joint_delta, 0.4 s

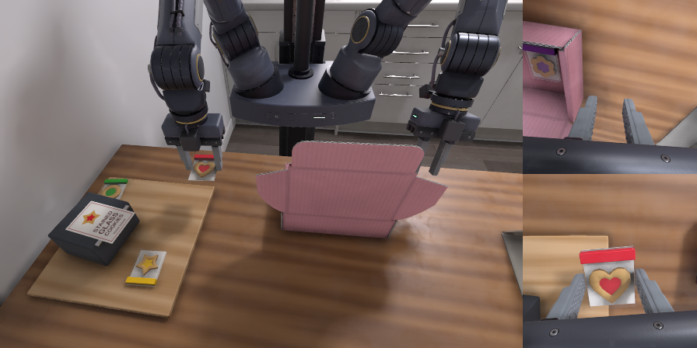R joints -22 34 -26 93 -7 56 2, 494 -217 125, 0 0 -100, -2 100 0, 58. L joints 21 19 16 114 146 -30 -163, 473 260 117, 34 -10 -94, 0 99 -10, 30. Torso joints 508. Base. Camera 931 -27 563, -68 -10 -72, -9 99 -4

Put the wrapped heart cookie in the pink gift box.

R375559522488519498670495 L501500500500501500499500 B500500500
